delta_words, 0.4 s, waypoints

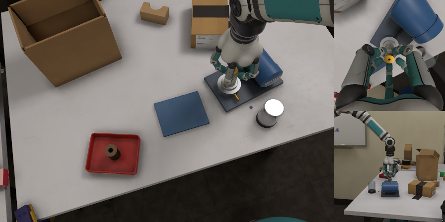R 137 672 399, 0 100 0, 20 0 -98, 33, tips 0 -24 147, 23 -8 147, 15 20 146, -14 20 146, -24 -8 147. Camera 791, -6 92 39, 100 6 0

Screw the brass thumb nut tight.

R right 0 tipaway 0 close 11t500508500i493502500m497496500r503496500l505502500
